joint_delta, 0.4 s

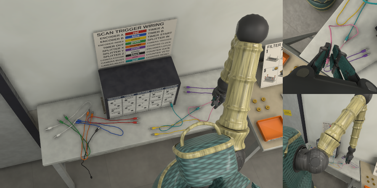R joints 149 30 -45 135 36 -3 3, 334 -576 142, -1 -3 -100, 100 0 -1, 11. Torso joints 787. Base. Camera 11 339 1729, 36 -34 -87, -65 -76 3

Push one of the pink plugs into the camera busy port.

R472452634551428558437489 B500500500
